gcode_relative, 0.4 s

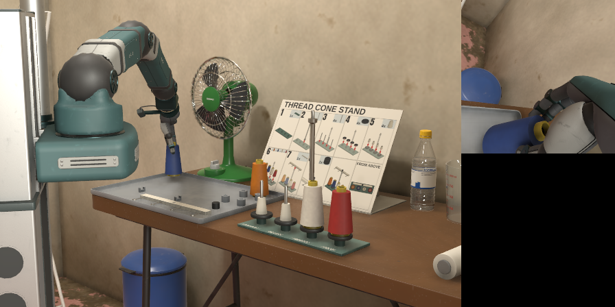R 287 741 848, 17 -1 -98, 8 100 0, 35, tips 15 21 124, 24 71 125, 6 71 125. Base. Camera 114 -1384 1233, 17 97 -19, 99 -17 0

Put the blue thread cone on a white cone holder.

G91 G1 X26.4 Y-73.5 Z28.4 A0.3 B-0.3 C-3.9 S20.6
